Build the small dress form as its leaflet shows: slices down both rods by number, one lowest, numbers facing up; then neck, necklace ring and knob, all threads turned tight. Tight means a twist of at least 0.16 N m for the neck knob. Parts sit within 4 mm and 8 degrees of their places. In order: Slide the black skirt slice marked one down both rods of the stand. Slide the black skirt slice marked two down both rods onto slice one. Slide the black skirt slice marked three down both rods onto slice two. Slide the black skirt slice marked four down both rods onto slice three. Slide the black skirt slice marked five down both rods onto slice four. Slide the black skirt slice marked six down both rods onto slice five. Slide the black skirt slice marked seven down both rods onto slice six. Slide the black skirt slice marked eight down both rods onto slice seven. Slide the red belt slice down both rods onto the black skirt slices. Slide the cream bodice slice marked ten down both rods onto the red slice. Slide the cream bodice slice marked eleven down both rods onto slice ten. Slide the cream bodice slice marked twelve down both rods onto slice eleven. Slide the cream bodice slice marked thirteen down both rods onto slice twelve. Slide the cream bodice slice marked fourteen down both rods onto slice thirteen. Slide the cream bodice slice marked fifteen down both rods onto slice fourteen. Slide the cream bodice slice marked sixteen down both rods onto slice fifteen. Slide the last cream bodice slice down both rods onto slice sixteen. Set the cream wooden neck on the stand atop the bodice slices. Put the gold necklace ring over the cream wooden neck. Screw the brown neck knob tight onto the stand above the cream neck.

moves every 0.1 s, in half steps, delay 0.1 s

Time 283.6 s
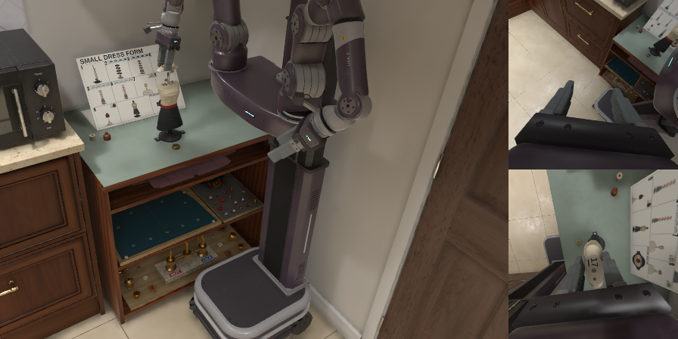C535 R425694682484598486436501577035e458577667 L523664506432570523532500595069e551570534

hold
hold
hold
hold
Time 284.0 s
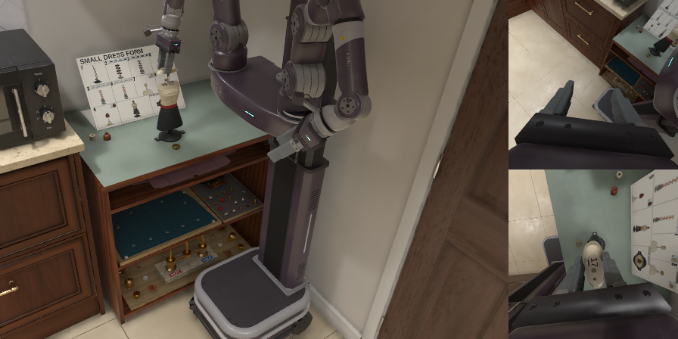C535 R425695682484598486436500577035e457578667 L523664506432570523532500595069e551570534

hold
hold
hold
R500500500
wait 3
R500484500
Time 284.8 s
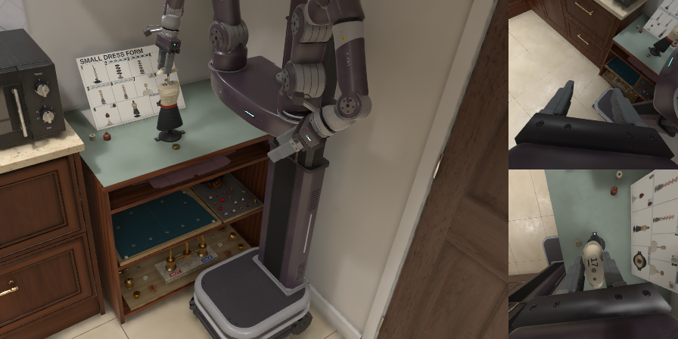C535 R424695682484598486436500577035e457578667 L523664506432570523532500595069e551570534

R500468503
R503464514
R507468528499500501500
R507484531
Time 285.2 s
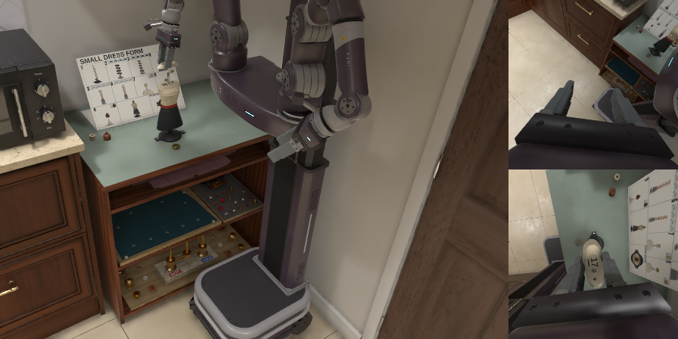C535 R425689684483598486436500577035e460575665 L523664506432570523532500595069e551570534

R505500527
R505512532
R508516538501500499500
R508512527
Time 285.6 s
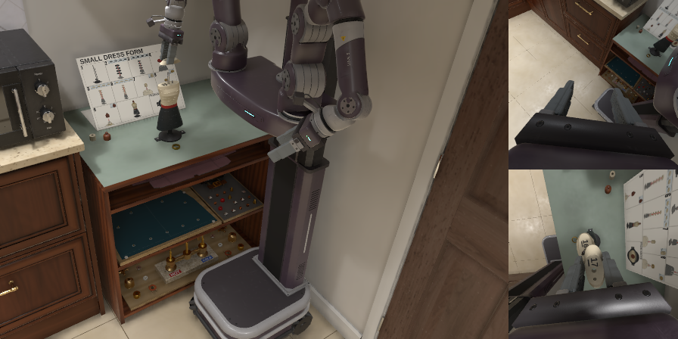C535 R426689691483597485436500577035e461576669 L523664506432570523532500595069e551570534

hold
hold
hold
hold
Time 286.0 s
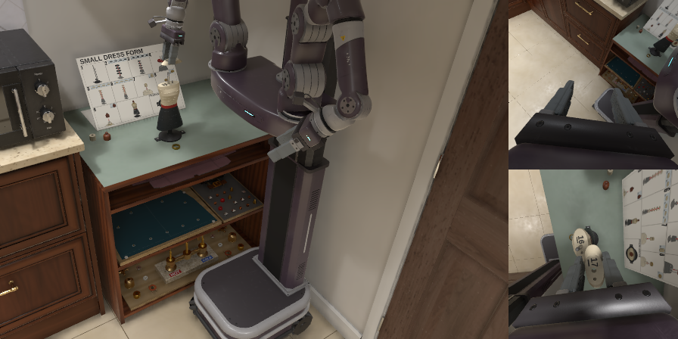C535 R427691693483598486436500577035e461577671 L523664506432570523532500595069e551570534

hold
hold
R495498485
R492500468
R490504452
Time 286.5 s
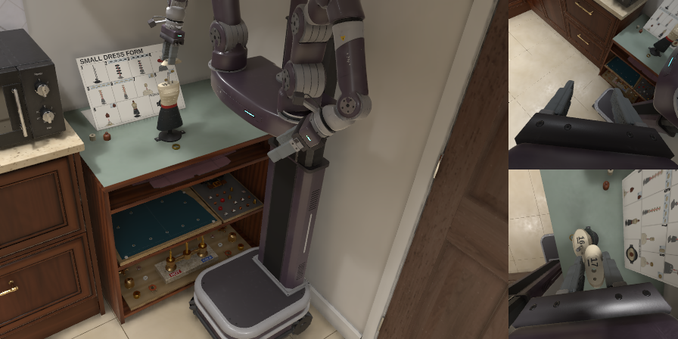C535 R427691692483598486436500577035e461577670 L523664506432570523532500595069e551570534

R490510444
R492508459
R497506480
R498512493
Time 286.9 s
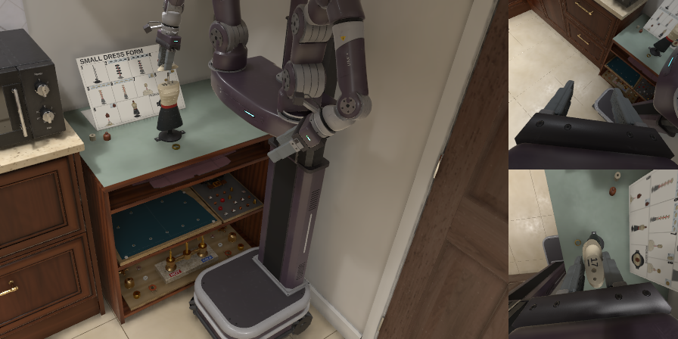C535 R425692682483598487436500577035e459576666 L523664505432570523532500595069e551570534

R498516496
R500510497
hold
hold
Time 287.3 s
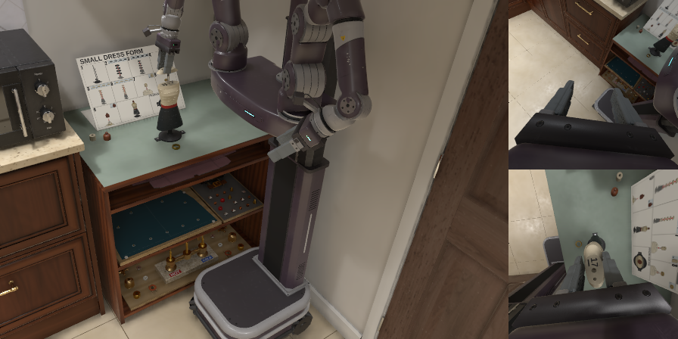C535 R424695681483598486436500577035e457578667 L523664506432570523532500595069e551570534

hold
hold
hold
R503500503
R504500504
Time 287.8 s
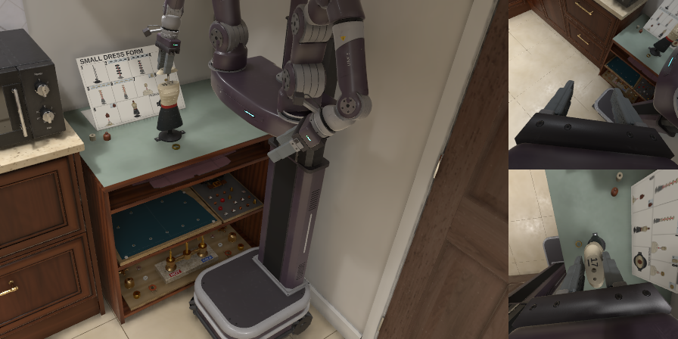C535 R424695681483598486436500577035e457578667 L523664506432570523532500595069e551570534

R504502501
R503506500
R500512500
R500514500
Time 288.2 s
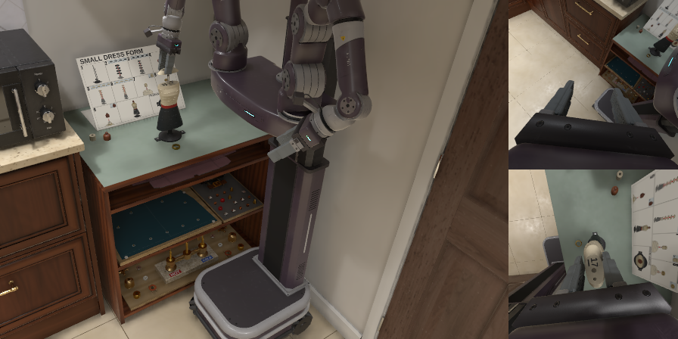C535 R425696682483598486436500577035e457578667 L523664506432570523532500595069e551570534

hold
hold
hold
R501512499
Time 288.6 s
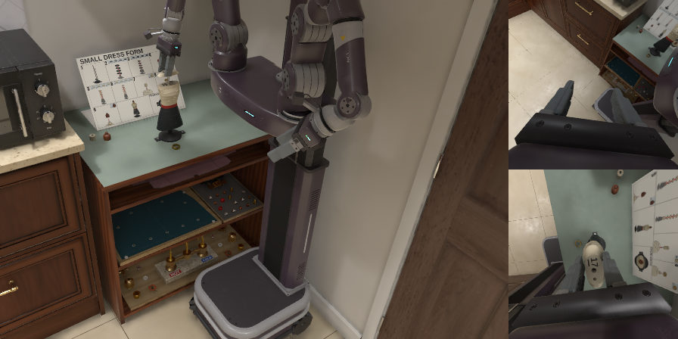C535 R425698682483598486436500577035e457580668 L523664506432570523532500595069e551570534

R501526499
R500540500
R501546499
R501534499
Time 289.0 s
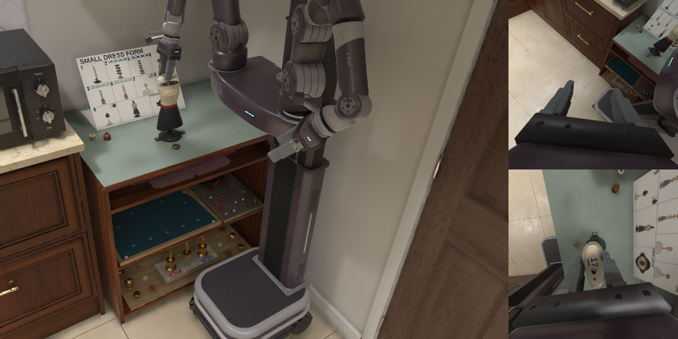C535 R425703682483598486436500577035e454583671 L523664506432570523532500595069e551570534

R501516499500500500517
hold
hold
hold
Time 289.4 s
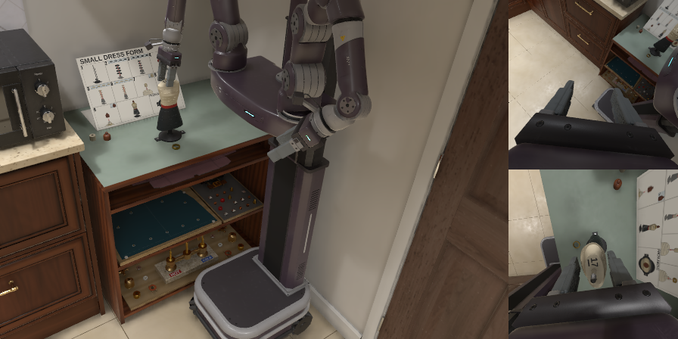C535 R425708682483598486436500577052e453587672 L523664506432570523532500595069e551570534

hold
hold
R503480503
R504460504500502500500
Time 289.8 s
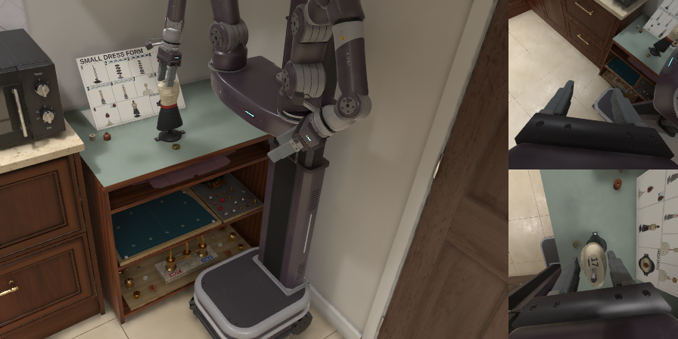C535 R425707682483598486436500577052e453587672 L523664506432570523532500595069e551570534

R490450496
R470456485497504500500
R438486478496508502500
R410520479496510502500
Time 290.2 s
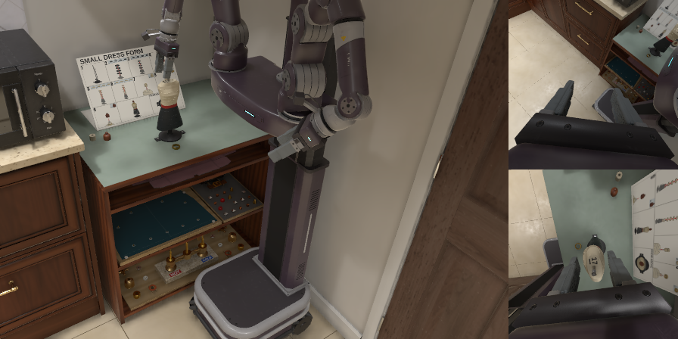C535 R421698680482597485438501578052e455580668 L523664506432570523532500595069e551570534

R400542481496510502500
R402552485496510502489
R406558489496510504500
R411560490497510506500
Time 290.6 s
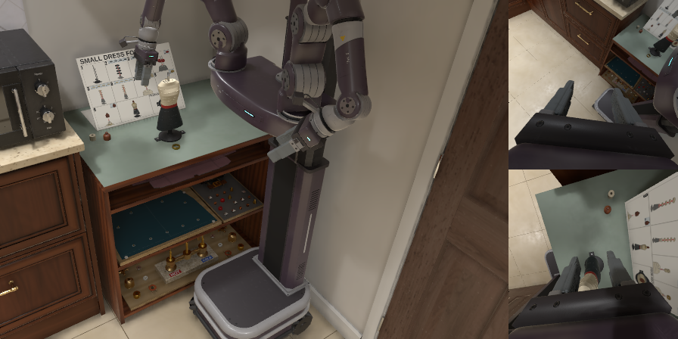C535 R400707676482597484444503583041e441589668 L522664506432570523532500595069e551570534

R412564489499512507500
R412564489499512507500
R413568487499512507500
R413568487499512507500
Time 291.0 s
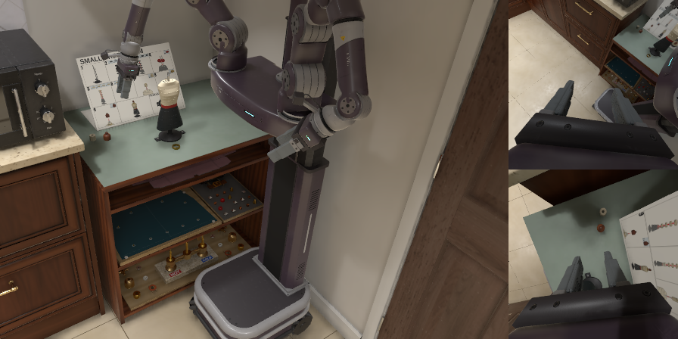C535 R382721674478596483450503587041e427604668 L523664506432570523532500595069e551570534

R415570489500512508500
R416572487499512510500
R420576486499512510500
R429574485500510511500
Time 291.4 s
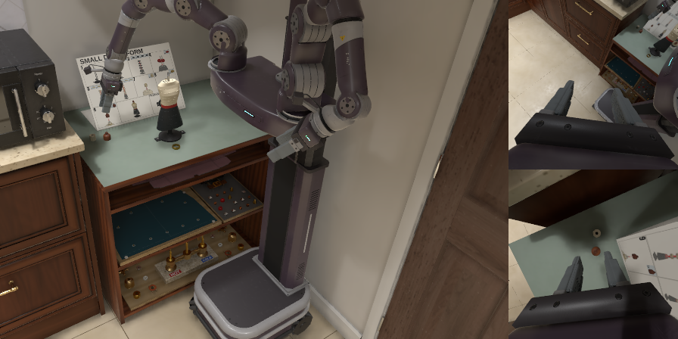C535 R364737670472595484458503590041e417623666 L522664506432570523532500595069e551570534

R450556489500508511500
R473538494500506508500
R484542496500504506500
R489552498
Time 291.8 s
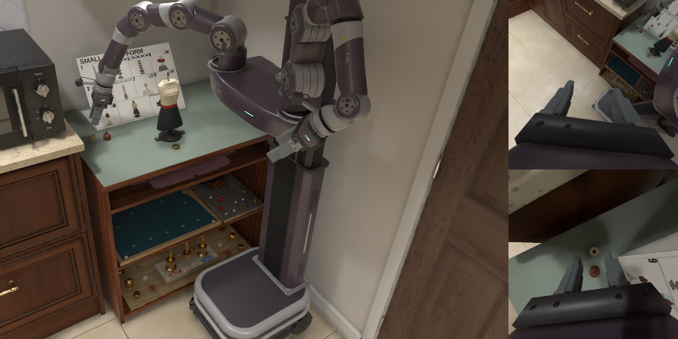C535 R354748668467593486462501592041e413638663 L522664506432570523532500595069e551570534

R494540497500502503500
hold
hold
hold
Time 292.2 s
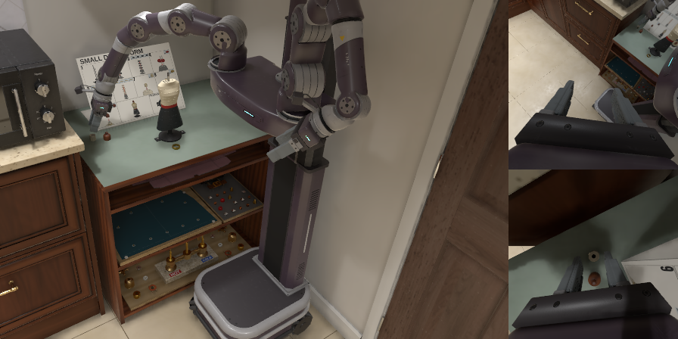C535 R353755668466593486463501593041e413647663 L522664506432570523532500595069e551570534

hold
hold
hold
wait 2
R499514499
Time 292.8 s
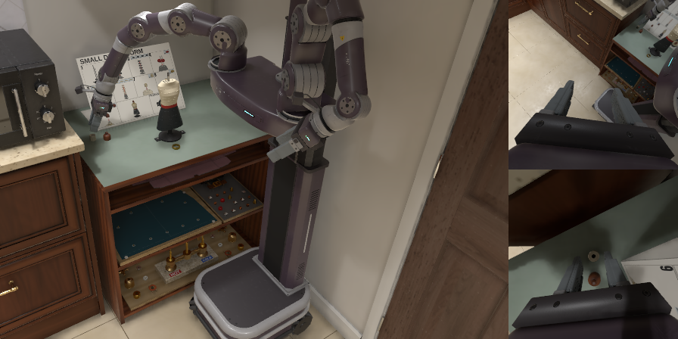C535 R353755668466593486463500593041e413647663 L522664506432570523532500595069e551570534

R494532497
R493540496
R493538496
R494532497
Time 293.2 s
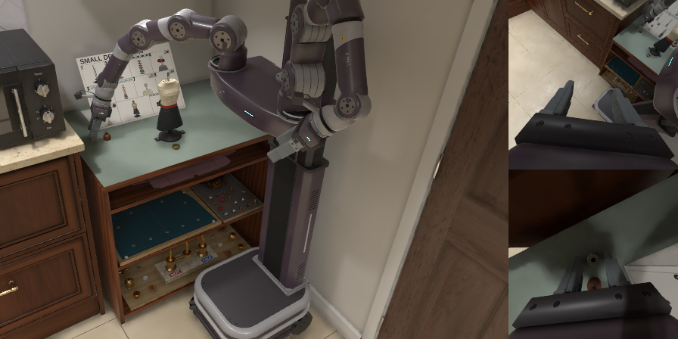C535 R352762667466593486463501593041e414654662 L522664506432570523532500595069e551570534

R499520499
R501508499
hold
hold
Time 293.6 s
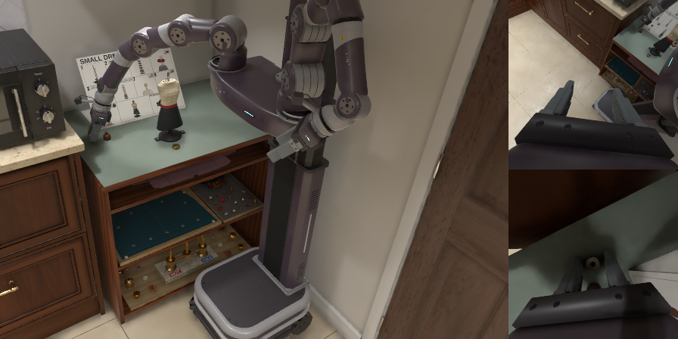C535 R351766667466593486463501593041e414660661 L522664506432570523532500595069e551570534

R501498501501500501460
hold
hold
hold
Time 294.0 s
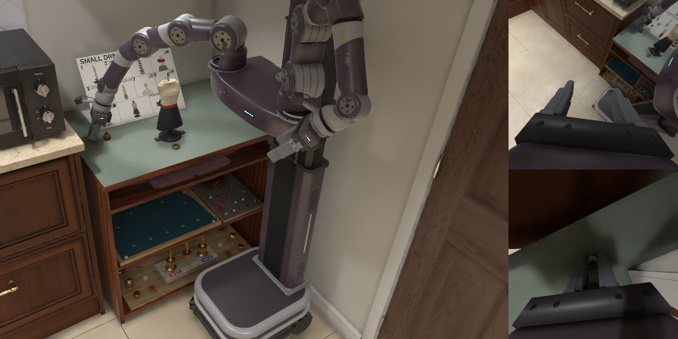C535 R351766667466593486463500593021e414660661 L522664506432570523532500595069e551570534

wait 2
R501476499
R503454500500498500500
R510446501500486497500
R520446502498474496500
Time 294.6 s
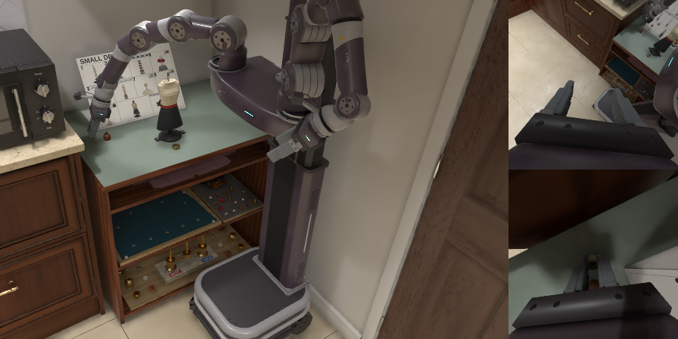C535 R351760667465593486461499592021e414655662 L522664506432570523532500595069e551570534

R526446505500466494500
R533450506500462494500
R537454504500460494500
R540456504500460494500
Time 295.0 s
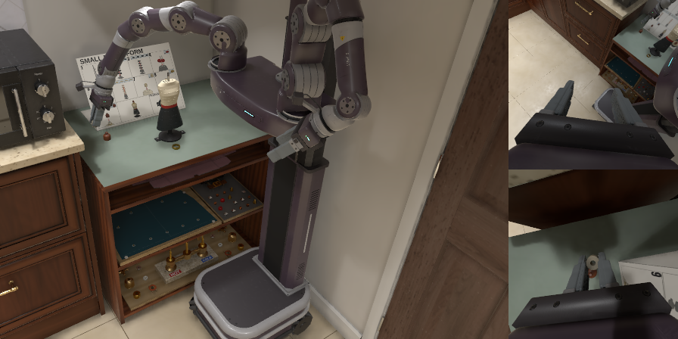C535 R356750668472594479440500580021e414644665 L522664506432570523532500595069e551570534

R540456504500460497500
R543458504500460497500
R543460504500460497500
R544460506500460497500
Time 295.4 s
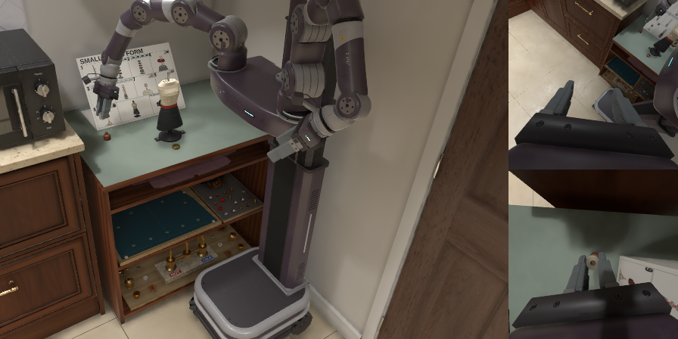C535 R364741669481594473419501559021e416634668 L522664506432570523532500595069e551570534

R545460504498460496500
R545460504498460496500
R544460506500460497500
R547460506499458499500
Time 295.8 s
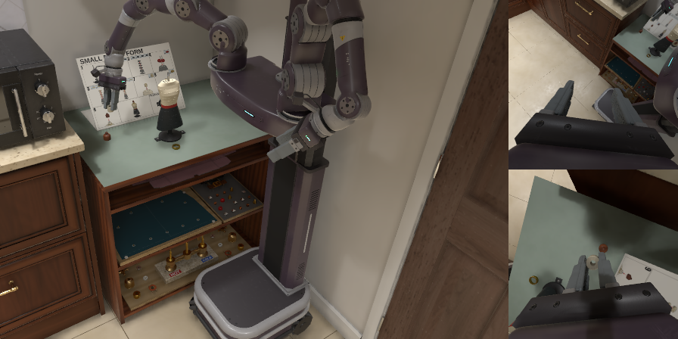C535 R373733670491595469406502534021e418626670 L522664506432570523532500595069e551570534

R547460506499458499500
R547460506499460499500
R547460506500460497500
R547460506500460497500
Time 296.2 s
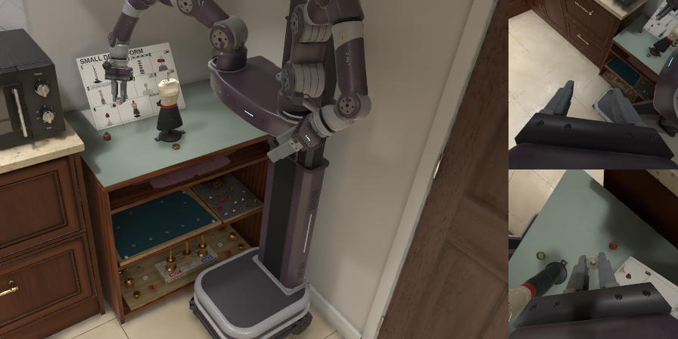C535 R382725672500595468400501505021e421618671 L522664506432570523532500595069e551570534

R548460507499460499500
R548460507499460499500
R547462508499460499500
R547462508499460499500
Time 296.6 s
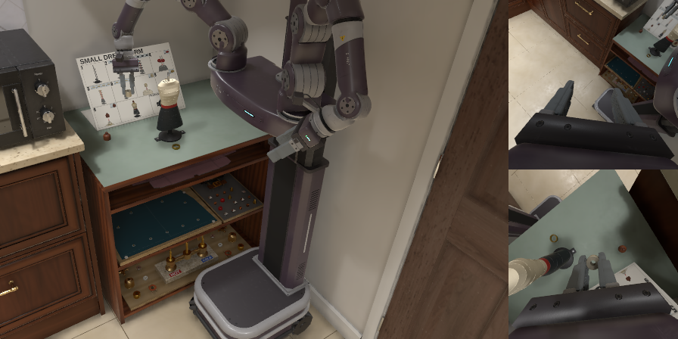C535 R392717674509595469403501476021e425609671 L522664506432570523532500595069e551570534

R547460508500458497500
R547460508500458497500
R546462507497460497500
R544462509497460497500
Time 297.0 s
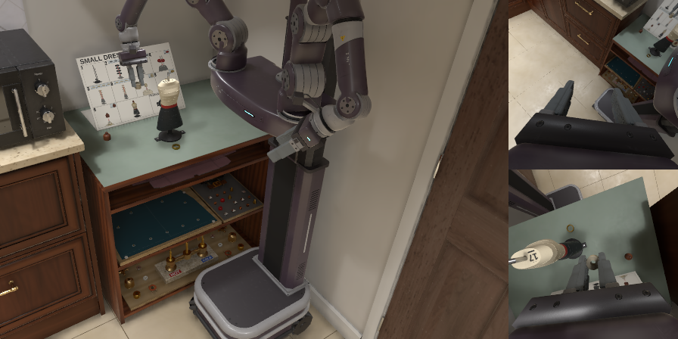C535 R401709675518594473414502448021e429602670 L522664506432570523532500595069e551570534

R546462510499460499500
R546462510499460499500
R546462510500460497500
R543462510500460497500
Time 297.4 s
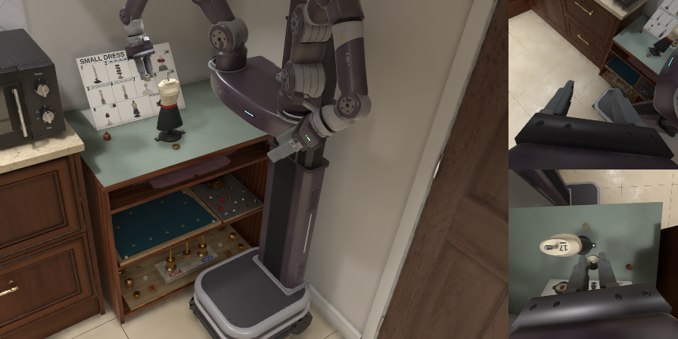C535 R411701678526594478433501426021e433594669 L523664506432570523532500595069e551570534

R543464510497460497500
R541466511497460497500
R540466510499460499500
R540468510500460497500
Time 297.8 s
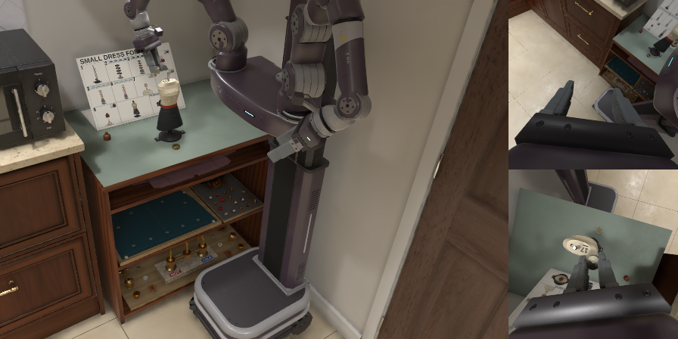C535 R419694680531594486457501410021e438588666 L523664506432570523532500595069e551570534

R541474511498460496500
R539480512497462497500
R527488509499472499500
R516498507500482497500
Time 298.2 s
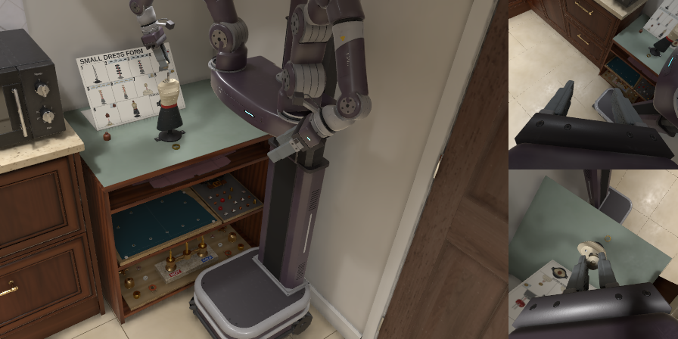C535 R427689682535593494484500401021e444582664 L523664506432570523532500595069e551570534

R513518504500488497500
R511536502499490499500
R507528501
R501508501501498501500
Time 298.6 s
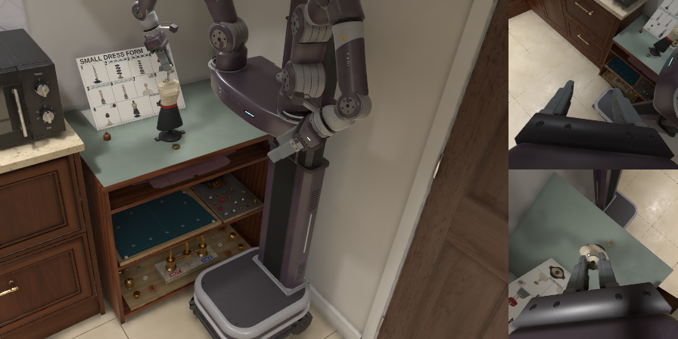C535 R430694683537593496493499400021e443584664 L523664506432570523532500595069e551570534

hold
hold
hold
hold
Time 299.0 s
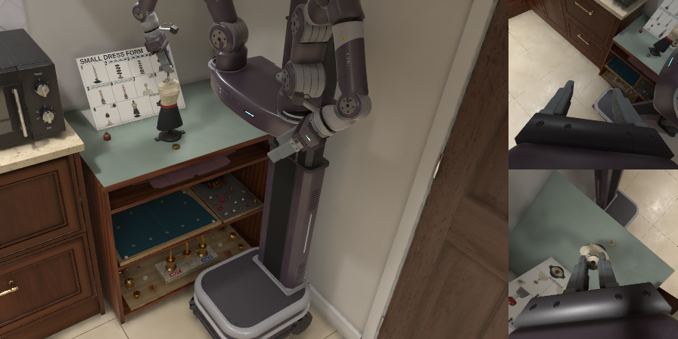C535 R430694683537593497493500400021e442584664 L523664506432570523532500595069e551570534

hold
R499500501
R497500503
R499502501499500501500
R500506500
